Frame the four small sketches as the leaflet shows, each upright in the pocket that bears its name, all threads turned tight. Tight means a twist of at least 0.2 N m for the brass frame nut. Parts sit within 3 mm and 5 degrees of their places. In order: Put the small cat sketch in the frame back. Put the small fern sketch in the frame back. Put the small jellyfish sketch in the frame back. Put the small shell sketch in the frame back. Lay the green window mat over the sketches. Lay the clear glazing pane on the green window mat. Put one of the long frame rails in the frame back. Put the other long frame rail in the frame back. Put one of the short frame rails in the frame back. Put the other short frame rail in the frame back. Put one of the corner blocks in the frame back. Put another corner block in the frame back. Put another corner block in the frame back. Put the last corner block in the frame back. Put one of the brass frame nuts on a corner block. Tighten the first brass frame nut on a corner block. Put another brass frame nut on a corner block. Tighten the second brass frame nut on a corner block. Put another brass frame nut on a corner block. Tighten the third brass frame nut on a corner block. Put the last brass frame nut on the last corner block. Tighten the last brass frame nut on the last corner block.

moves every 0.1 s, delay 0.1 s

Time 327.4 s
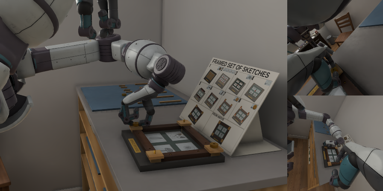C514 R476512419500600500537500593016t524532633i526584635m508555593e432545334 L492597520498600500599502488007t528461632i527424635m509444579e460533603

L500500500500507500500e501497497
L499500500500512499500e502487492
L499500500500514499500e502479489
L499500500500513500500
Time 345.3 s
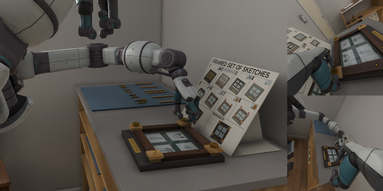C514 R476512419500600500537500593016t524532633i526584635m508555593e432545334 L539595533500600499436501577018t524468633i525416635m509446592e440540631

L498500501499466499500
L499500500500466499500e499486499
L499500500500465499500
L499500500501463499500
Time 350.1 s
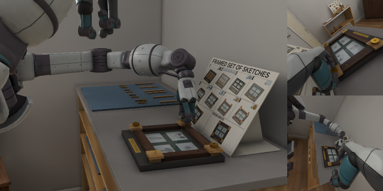C514 R476512419500600500537500593016t524532633i526584635m508555593e432545334 L539597533501600497501503600008t524462633i526423635m509445579e452553618

L500501498501539502500e528499457
L499500498501527502500t500496499i500504499
L499500499502513501500t499500500i500501500
L500500500i500499500
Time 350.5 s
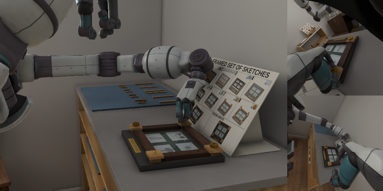C514 R476512419500600500537500593016t524532633i526584635m508555593e432545334 L539597532500600496548504587009t524463633i526423635m509445579e460553606

L500500500t500501500
Li500499500
Lt500501500i500499500
Lt500505501i499495500m500500501
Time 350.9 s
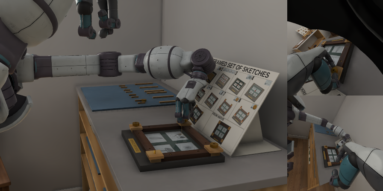C514 R476512419500600500537500593016t524532633i526584635m508555593e432545334 L539597532500600497549502587011t524464633i526421635m509445579e460552605

Lt500506501i499494500m500501506
Lt500504500i499496500m500500507
Lt500500499m500500508
L500499500500493500500m500500507
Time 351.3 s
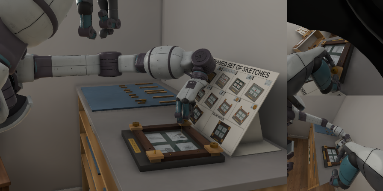C514 R476512419500600500537500593016t524532633i526584635m508555593e432545334 L539597532500600498549502587019t524470634i525416635m509446585e460552605

L500498501500481500500t500498500m500500506
L500497502500467500500e479497534
L500496503500455500500
L500496504499451499500e466487546
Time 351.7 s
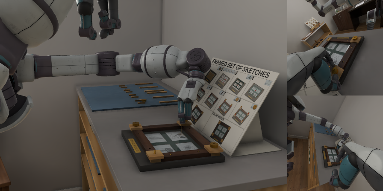C514 R476512419500600500537500593016t524532633i526584635m508555593e432545334 L539596532499600499516501599017t524468633i525416635m509446592e452551617

L499498503498454499500e469483539
L499499502498458499500
L499500501499463499500e478474522
L499500501499466498500
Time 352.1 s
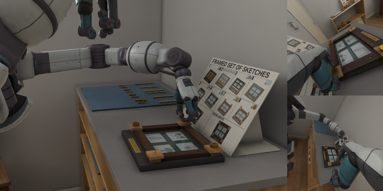C514 R476512419500600500537500593016t524532633i526584635m508555593e432545334 L539595533499600498452501588017t524468633i525416635m509446592e442541630

L499500501499468498500
L498500501499468499500
L498500501500468499500e496489502
L499501500500468499500e502512500
